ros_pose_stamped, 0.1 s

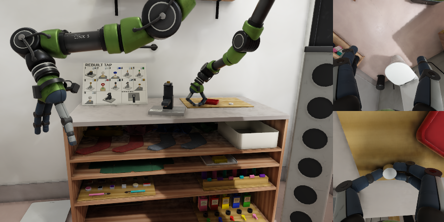R 560 -408 8, -2 -2 -100, -70 -71 3, 19, tips 0 -18 128, 12 17 130, -12 18 130. L 442 593 129, 0 0 -100, -100 0 0, 126, tips 0 75 145, 12 -74 147, -12 -74 147. Base. Camera -142 906 344, 56 -79 -24, -81 -58 1
right_pose: {position: {x: 0.5596, y: -0.4083, z: 0.0084}, orientation: {x: 0.924, y: -0.381, z: -0.005, w: 0.013}}
right_gripper: {position: 0.0186}
right_thumb: {thumb_x: 0.0000, thumb_y: -0.0179, thumb_z: 0.1284}
right_index: {index_x: 0.0115, index_y: 0.0175, index_z: 0.1301}
right_middle: {middle_x: -0.0115, middle_y: 0.0182, middle_z: 0.1300}
left_pose: {position: {x: 0.4423, y: 0.5927, z: 0.1292}, orientation: {x: 0.707, y: -0.707, z: 0.000, w: 0.001}}
left_gripper: {position: 0.1261}
left_thumb: {thumb_x: 0.0000, thumb_y: 0.0752, thumb_z: 0.1454}
left_index: {index_x: 0.0115, index_y: -0.0741, index_z: 0.1465}
left_middle: {middle_x: -0.0115, middle_y: -0.0741, middle_z: 0.1465}
base: {forward: 0.0000, left: 0.0000, turn_left: 0.000}

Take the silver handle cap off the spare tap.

right_pose: {position: {x: 0.5601, y: -0.4080, z: 0.0072}, orientation: {x: 0.924, y: -0.381, z: -0.004, w: 0.013}}
right_gripper: {position: 0.0225}
right_thumb: {thumb_x: 0.0000, thumb_y: -0.0199, thumb_z: 0.1284}
right_index: {index_x: 0.0115, index_y: 0.0205, index_z: 0.1301}
right_middle: {middle_x: -0.0115, middle_y: 0.0212, middle_z: 0.1300}
left_pose: {position: {x: 0.4422, y: 0.5928, z: 0.1292}, orientation: {x: 0.707, y: -0.707, z: 0.000, w: 0.002}}
base: {forward: -0.0002, left: 0.0001, turn_left: 0.000}
